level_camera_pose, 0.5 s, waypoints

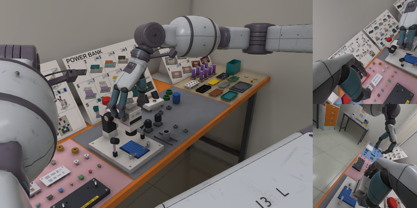R -91 433 769, -2 100 1, -65 -1 -76, 59, tips 22 19 153, 30 98 155, 6 98 154. L -297 384 565, 0 100 0, 49 0 -87, 42, tips 21 -27 153, 30 -89 155, 6 -89 154. Base. Camera 608, -1 47 88, 100 2 0
R477608442498600501435499424059t500500500i500500500m500500500 L426596391500600500549500413042t500500500i500500500m500500500 B500500500

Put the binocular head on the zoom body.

R477605442498600502434500425066t500496500i500504500m500504500
